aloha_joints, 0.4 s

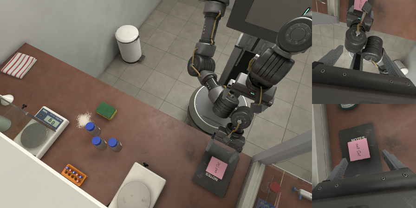R joints 46 -7 -48 71 -32 -82 80, 649 50 85, 58 1 -82, 0 -100 -1, 96. L joints 138 -9 -139 90 -31 47 -167, 527 12 341, 0 0 -100, 0 -100 0, 110. Torso joints 870. Camera 919 -80 952, -36 -25 -90, -50 87 -4
[2.405, -0.158, -2.430, 1.566, -0.541, 0.826, -2.912, 1.00, 0.810, -0.118, -0.835, 1.243, -0.565, -1.435, 1.400, 0.87, 0.870]

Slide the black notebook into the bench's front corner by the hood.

[2.405, -0.159, -2.430, 1.566, -0.542, 0.825, -2.911, 1.00, 0.713, -0.105, -0.720, 1.438, -0.640, -1.585, 1.367, 0.87, 0.870]
